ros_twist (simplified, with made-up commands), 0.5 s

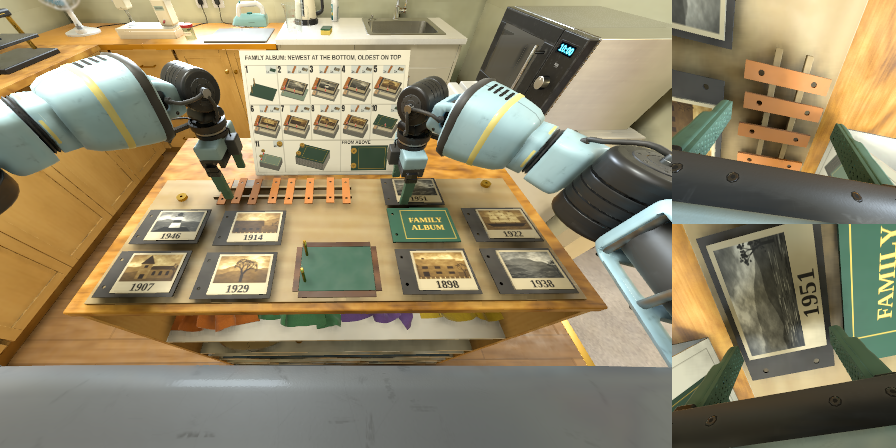R 622 -166 38, -1 -3 -100, -100 -2 1, 93. L 622 256 63, 1 -1 -100, 100 1 1, 106. Base. Head 0 52. Camera 185 0 435, 62 0 -79, 0 -100 0

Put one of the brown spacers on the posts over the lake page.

right_twist: {linear: {x: 0.001, y: 0.000, z: -0.008}, angular: {x: 0.00, y: -0.01, z: 0.00}}
right_gripper: {position: 0.080}
left_twist: {linear: {x: 0.000, y: 0.000, z: 0.000}, angular: {x: 0.00, y: 0.00, z: 0.00}}
left_gripper: {position: 0.106}
cmd_vel: {linear: {x: 0.000, y: 0.000}, angular: {z: 0.000}}
head: {pan: 0.00, tilt: 0.00}
